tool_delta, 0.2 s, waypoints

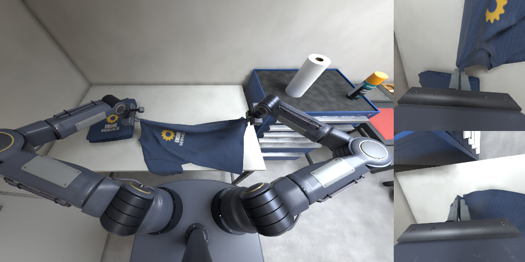R 306 618 478, 0 93 37, 0 37 -93, 5. L -355 619 478, 1 93 37, 0 37 -93, 3. Base. Head 0 57. Camera 1588, 0 84 54, 100 0 0

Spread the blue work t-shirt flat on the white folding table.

R500468556501500500495 L500468556501500500502 B500500500
